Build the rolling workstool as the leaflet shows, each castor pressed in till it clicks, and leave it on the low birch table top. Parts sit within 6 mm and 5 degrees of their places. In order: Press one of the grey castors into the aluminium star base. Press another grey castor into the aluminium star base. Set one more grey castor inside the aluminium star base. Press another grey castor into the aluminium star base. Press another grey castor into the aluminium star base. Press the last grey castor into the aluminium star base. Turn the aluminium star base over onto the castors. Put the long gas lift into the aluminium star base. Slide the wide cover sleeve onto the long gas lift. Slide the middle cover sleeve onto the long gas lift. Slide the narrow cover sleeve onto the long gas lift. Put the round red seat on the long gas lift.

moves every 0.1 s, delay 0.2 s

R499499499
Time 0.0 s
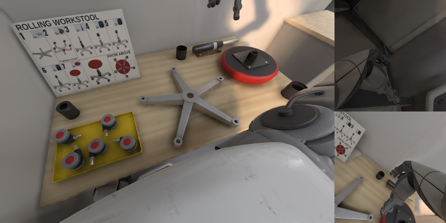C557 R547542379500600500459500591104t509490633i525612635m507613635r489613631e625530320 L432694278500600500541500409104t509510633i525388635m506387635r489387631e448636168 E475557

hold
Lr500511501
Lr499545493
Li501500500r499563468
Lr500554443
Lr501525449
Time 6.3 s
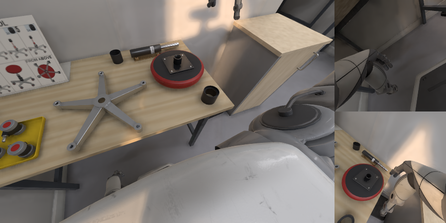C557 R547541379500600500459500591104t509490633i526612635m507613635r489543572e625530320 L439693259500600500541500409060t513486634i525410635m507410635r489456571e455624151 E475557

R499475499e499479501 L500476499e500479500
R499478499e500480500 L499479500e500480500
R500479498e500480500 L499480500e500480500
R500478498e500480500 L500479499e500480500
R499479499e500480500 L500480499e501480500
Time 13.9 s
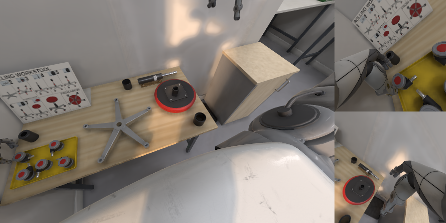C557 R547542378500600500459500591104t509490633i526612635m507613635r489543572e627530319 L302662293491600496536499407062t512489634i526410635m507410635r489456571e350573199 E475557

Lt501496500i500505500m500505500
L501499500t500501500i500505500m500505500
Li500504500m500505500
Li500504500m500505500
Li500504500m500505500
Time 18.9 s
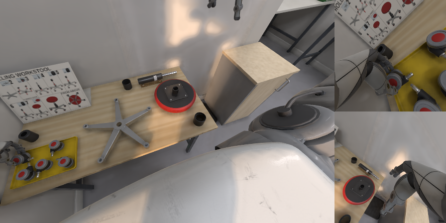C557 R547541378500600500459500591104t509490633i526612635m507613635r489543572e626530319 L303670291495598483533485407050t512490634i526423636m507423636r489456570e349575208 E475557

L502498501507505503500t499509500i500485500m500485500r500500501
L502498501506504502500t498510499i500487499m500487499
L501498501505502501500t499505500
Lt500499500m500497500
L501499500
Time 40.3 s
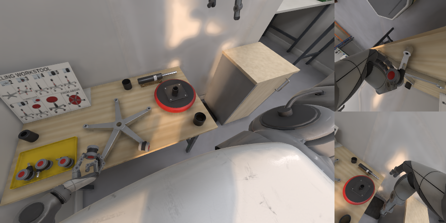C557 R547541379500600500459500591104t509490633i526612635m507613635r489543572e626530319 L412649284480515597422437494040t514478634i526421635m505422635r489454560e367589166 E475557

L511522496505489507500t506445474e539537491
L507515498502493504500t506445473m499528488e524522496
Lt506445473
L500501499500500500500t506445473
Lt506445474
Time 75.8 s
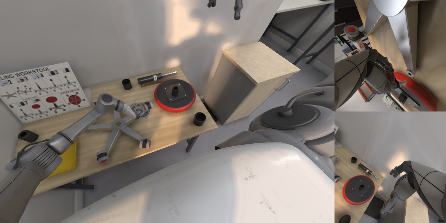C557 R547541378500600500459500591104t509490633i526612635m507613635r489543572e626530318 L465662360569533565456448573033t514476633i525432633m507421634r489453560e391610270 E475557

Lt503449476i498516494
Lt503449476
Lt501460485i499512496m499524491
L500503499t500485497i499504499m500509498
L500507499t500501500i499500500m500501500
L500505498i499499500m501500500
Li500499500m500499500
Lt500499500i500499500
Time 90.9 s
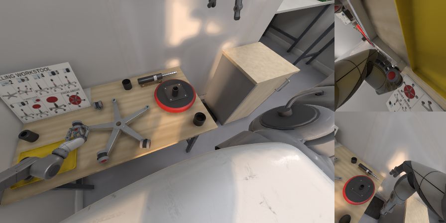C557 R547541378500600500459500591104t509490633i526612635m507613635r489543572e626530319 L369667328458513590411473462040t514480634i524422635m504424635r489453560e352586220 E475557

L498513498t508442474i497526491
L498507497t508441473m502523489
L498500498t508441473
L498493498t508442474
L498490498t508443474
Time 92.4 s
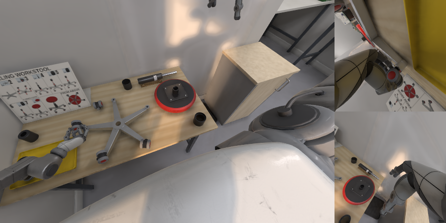C557 R547541378500600500459500591104t509490633i526612635m507613635r489543572e626530318 L370664327458515589412472463040t514479634i526422635m505424635r489453560e352583218 E475557

Li499500500m499500500
Lt500501500i500500499m500499500
Lt500502500i500499500m499498500
Lt499505499i499495499m500494499r500501502
Lt499506500i499491500m501491500r500502505
Lt499507500i499489500m502489500r500501506
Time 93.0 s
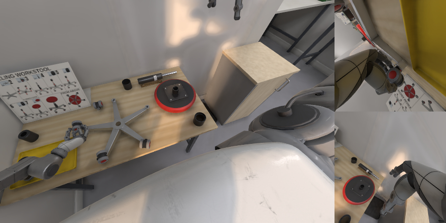C557 R547541378500600500459500591104t509490633i526612635m507613635r489543572e626530319 L369665327458515589411473462045t513481634i526418635m504421635r489453560e352584218 E475557

Li500492500m502491500r500501506
Li500497500m502496500r500501505
L503497495i500501500r500502504
L509488480i500503500r500501503
L510479469501499499500
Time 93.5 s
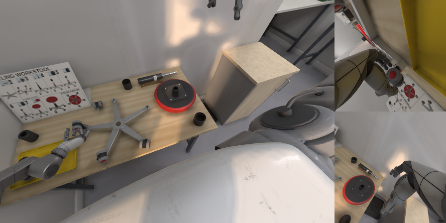C557 R547541378500600500459500591104t509490633i526612635m507613635r489543572e626530319 L369665327458515589411473462066t512489634i525406635m506408635r489455568e352584218 E475557

L501473474504498497500t500499500
L492473483506496494500
L490481489509493490500
L491488491511491488500
L492491491511490488500
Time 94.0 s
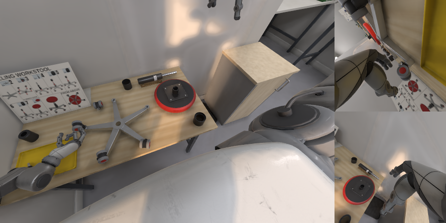C557 R547541378500600500459500591104t509490633i526612635m507613635r489543572e626530319 L370655316455513588412479458064t512489634i525409635m507409635r489456571e350578207 E475557

L492493491511490488500
L492494491511489487500
L492494491510489487500
L491494490509489487500
L491494490509489487500
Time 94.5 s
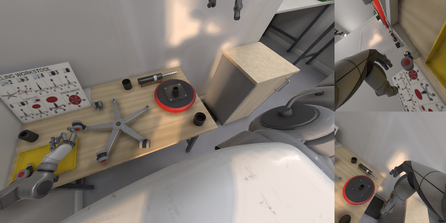C557 R547541378500600500459500591104t509490633i526612635m507613635r489543572e626530319 L365650311442510581419509441064t512489634i525409635m507409635r489456571e353583200 E475557

L491494490509489487500
L490494489509489488500
L490495489509489488500
L490495489508489487500
L490495489507489486500
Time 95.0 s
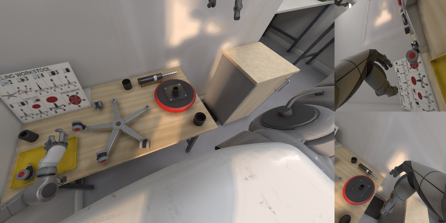C557 R547541378500600500459500591104t509490633i526612635m507613635r489543572e626530319 L359647306430515570439537430064t512489634i525409635m507409635r489456571e356588194 E475557

L489495489507488487500
L489495488507488487500e505506494
L488495488507489487500
L488496488506489486500
L488496488506489486500
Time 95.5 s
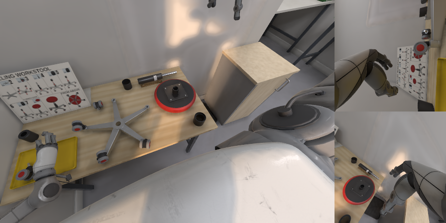C557 R547541378500600500459500591104t509490633i526612635m507613635r489543572e626530319 L353645300421526556467560427064t512489634i525409635m507409635r489456571e359592189 E475557

L488496488505489486500
L488496488505489486500
L487497487505489486500
L487498487505489486500
L487497488505489485500e500496494
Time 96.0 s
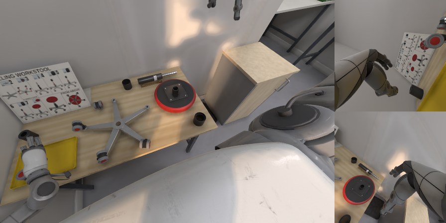C557 R547542378500600500459500591104t509490633i526612635m507613635r489543572e626530319 L345644293421543543501571430064t512489634i525409635m507409635r489456571e361592184 E475557

L487498488505489485500
L487498488504490485500
L487499487504490485500
L486499487504490485500
L486499488504491485500
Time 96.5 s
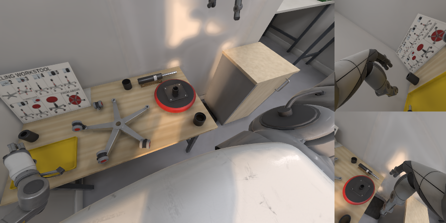C557 R547541378500600500459500591104t509490633i526612635m507613635r489543572e626530319 L338644286429562532535571439064t512489634i525409635m507409635r489456571e361590180 E475557

L487499488504491484500e497488494
L487500488504491484500e496486495
L487501488504491484500e497486495
L487501488504492484500e497485495
L488501489505492484500e497485494
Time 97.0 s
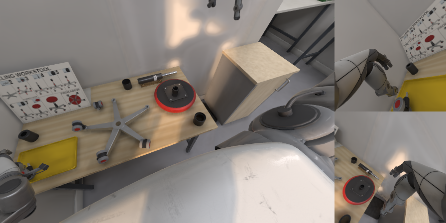C557 R547541378500600500459500591104t509490633i526612635m507613635r489543572e626530319 L331645280446580526565560453064t512489634i525409635m507409635r489456571e360584175 E475557

L488502489505492484500
L488503489505493484500
L489504489505493484500
L489504490505493483500
L490505490506494483500
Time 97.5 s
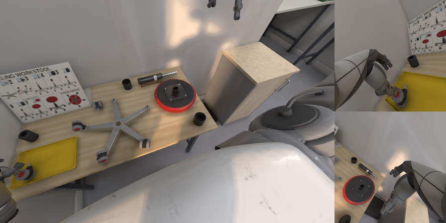C557 R547541378500600500459500591104t509490633i526612635m507613635r489543572e626530319 L325647274469591527587539468064t512489634i525409635m507409635r489456571e359575172 E475557

L491506491506494484500e498485497
L491508491506494484500
L492512493507495485500
L494513493506496488500
L496508495503498493500
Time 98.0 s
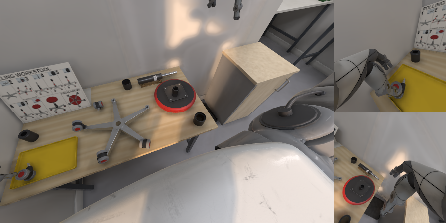C557 R547541378500600500459500591104t509490633i526612635m507613635r489543572e626530319 L320651270496593535598511482064t512489634i525409635m507409635r489456571e358567169 E475557

L499503498501499498500
hold
hold
L504515500500498500500
L506532500500497500500t500498500i500502500m500502500e507534504
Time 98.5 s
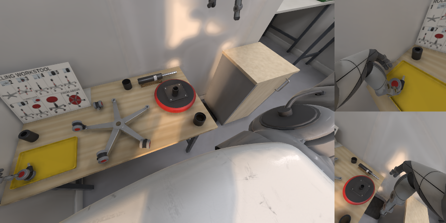C557 R547541378500600500459500591104t509490633i526612635m507613635r489543572e626530319 L319655268505591541599500487064t512489634i525409635m507409635r489456571e359568168 E475557

L504535500500497500500t501495500i500505500m500505500e508535506
L502529499
L501516499t501495500i500505500m500505500
Lt501496500i500505500m500505500
Lt501496500i500505500m500505500
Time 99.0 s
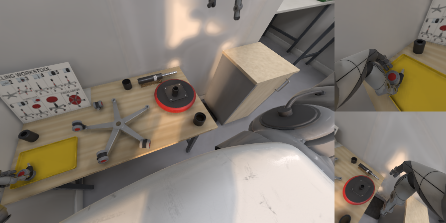C557 R547541378500600500459500591104t509490633i526612635m507613635r489543572e626530319 L321669269504591541600500490056t513485634i525413635m507413635r489456571e363582170 E475557

Li500505500m500505500
Lt500497501i500505500m500505500
Lt500501500i500499500m500501500
Lt501480496i499509498m500509497r500500499
Lt504458486i498520495m499518493r500500497
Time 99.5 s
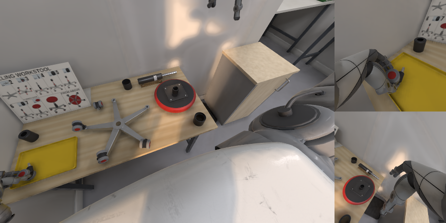C557 R547541378500600500459500591104t509490633i526612635m507613635r489543572e626530319 L320671268504591541600500490046t513482634i525420636m507420636r489456571e363583170 E475557

Lt507445475i497529491m499527489
Lt507447476r500500497
L501496500t507447475i497531490m500529488r500500497
L504480505t507447475r500500497
L509462512t507447475r500500497
L516457521497504502500t507446474r500499497e485471510
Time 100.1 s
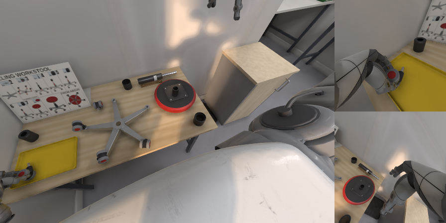C557 R547541378500600500459500591104t509490633i526612635m507613635r489543572e626530319 L321670268504591541600500490041t514478634i525420635m506421635r489456567e363583170 E475557

L522462528495508504500t507446474m498528489r500499497e484477518
L522471530493511506500t507446474r500499497e486486522
L520479528491513507500t507446474
L519484526490514507500t507446474r500499498
L519486524490514507500t507446474
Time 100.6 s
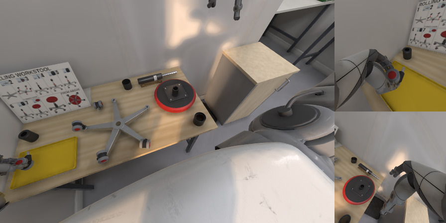C557 R547542379500600500459500591104t509490633i526612635m507613635r489543572e626530319 L329652280502594534598505481041t514478634i526421635m508421635r489455562e356572176 E475557

L520487525490514507500t507446474r500498499
L520489527491514506500t507446474
L521490528491515507500t507446474i496529491
L522491528491514507500t507446474m497528488
L523492530491514507500t507446474e495509536
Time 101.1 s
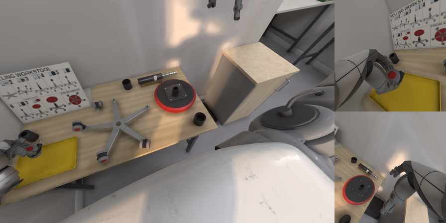C557 R547542378500600500459500591104t509490633i526612635m507613635r489543572e626530319 L340645294495599516588512454041t514478634i526421635m508421635r489453560e352573189 E475557

L523493530490514508500t507446474i497530490
L524493530490514508500t507446474
L525494531491514507500t507446474
L525495531491514507500t507446474
L525496532491514508500t507446474
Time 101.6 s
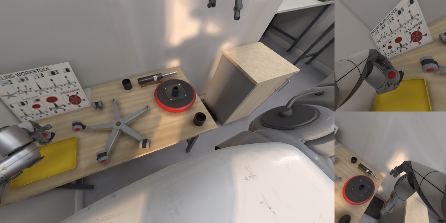C557 R547541378500600500459500591104t509490633i526612635m507613635r489543572e626530319 L352642309483598500570513430041t514478634i526420635m505421635r489453560e350579207 E475557

L525497532491513508500t507446474e505507545
L525497532491513508500t507446474
L526498532491514508500t507446474
L526499531491514508500t507446474
L525499531491514508500t507446474
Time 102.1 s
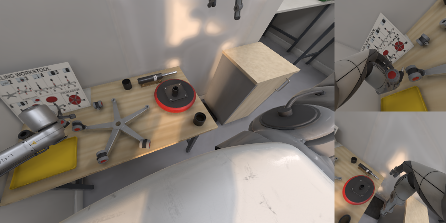C557 R547541378500600500459500591104t509490633i526612635m507613635r489543572e626530319 L365640327466594490548508413041t514478634i526420635m505421635r489453560e353583231 E475557

L525500531491514508500t507446474e515499544
L525501531491513508500t507446474e516498542
L525502530491513508500t507446474e518498541
L525503529492514508500t506446474e520498539
L524503529492514508500t506446474
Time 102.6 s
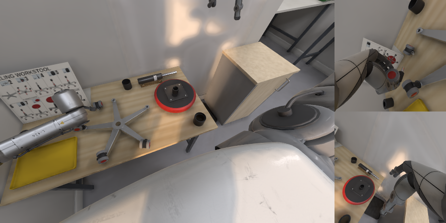C557 R547541378500600500459500591104t509490633i526612635m507613635r489543572e626530318 L378640344448584484523496403041t514478634i526420635m505421635r489453560e361585254 E475557

L523503528491513508500t506446474
L523504527491513509500t506446474
L522505526491514509500t506446474
L521505525491514508500t506446474
L520506523492513508500t506446474
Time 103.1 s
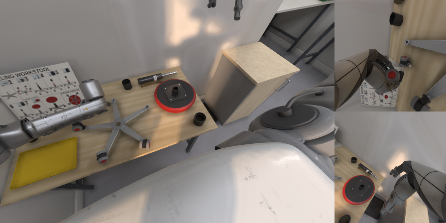C557 R547542378500600500459500591104t509490633i526612635m507613635r489543572e626530318 L391642360431571486501481402041t514478634i526420635m505421635r489453560e373584273 E475557

L519506522492513509500t506446474e525495526
L518507521491514509500t506446474e526494526
L517507520491514508500t506446474
L516508518492513508500t506446474
L515508516492513509500t506446474m500528489
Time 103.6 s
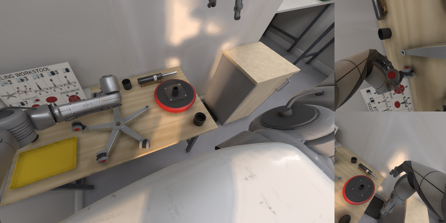C557 R547541378500600500459500591104t509490633i526612635m507613635r489543572e626529318 L401646374417556494481462409041t514478634i526420635m505421635r489453560e386581288 E475557

L514509514491514509500t506446474
L512509513491514509500t506446474
L510510511491513509500t506446474
L509511509492513509500t506446474
L509515508492512508500t506446474
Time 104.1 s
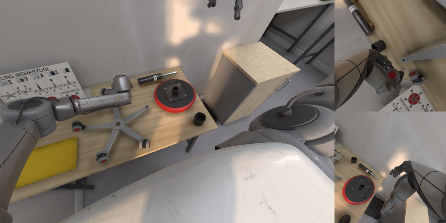C557 R547541378500600500459500591104t509490633i526612635m507613635r489543572e626529318 L409651384409541507468443424041t514478634i526420635m506421635r489453560e399581296 E475557

L508518507493510507500t506446474
L505511504496506504500t506446474
L502503501t506446474
Lt506446474
L499499498t505446474
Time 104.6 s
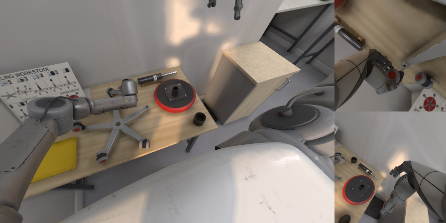C557 R547541378500600500459500591104t509490633i526612635m507613635r489543572e626529318 L413658389407529520465429440041t514478634i526420635m506421635r489453560e410584299 E475557

Lt505446474
Lt505446474i496531490
Lt505446474
L500499499500500501500t505446474
L499499498501500501500t505446474
L498500497502500502500t505446474
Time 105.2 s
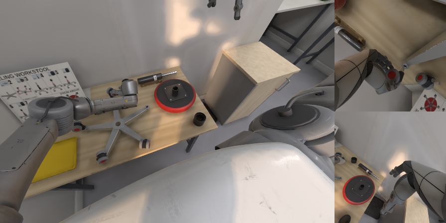C557 R547541378500600500459500591104t509490633i526612635m507613635r489543572e626530318 L413658389407529521464429440041t514478634i526421635m506421635r489453560e410584299 E475557

L497501497t505446474
L498502498501500501500t505446474
L499502499t505446474
L500501499t505446474
L500501498t505446474
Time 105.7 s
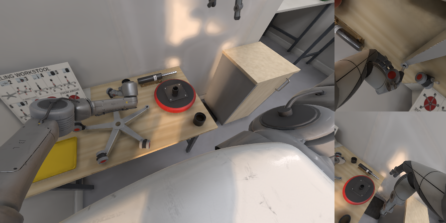C557 R547541378500600500459500591104t509490633i526612635m507613635r489543572e626529318 L412659389406527521466429438041t514478634i526421635m506421635r489453560e410585299 E475557

L500503498t505446474
L500505499t505446474
L500505499t505446474
L500503498t505446474
L499501498t505446474
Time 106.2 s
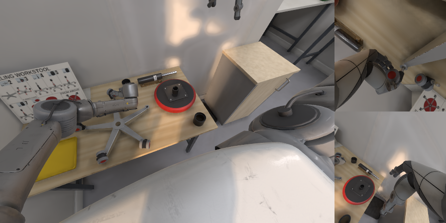C557 R547541378500600500459500591104t509490633i526612635m507613635r489543572e626529318 L412661389406527521466429438041t514478634i526421635m506421635r489453560e412587298 E475557

L499500499t505446474
Lt505446474
Lt505446474
Lt505446474
Lt504446474
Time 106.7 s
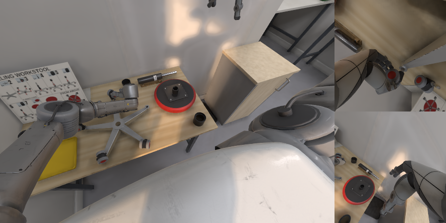C557 R547541378500600500459500591104t509490633i526612635m507613635r489543572e626529318 L412663389406527521466429438041t514478634i526421635m506421635r489453560e412588298 E475557

Lt504446474
Lt504446474
L499498498t504446474
Lt504446474
Lt504446474
Lt504446474
Lt504446474
L500500498t504446474
L500504498t504446474
L499508498t504446474e509505501
L499511498t504446474e511506501
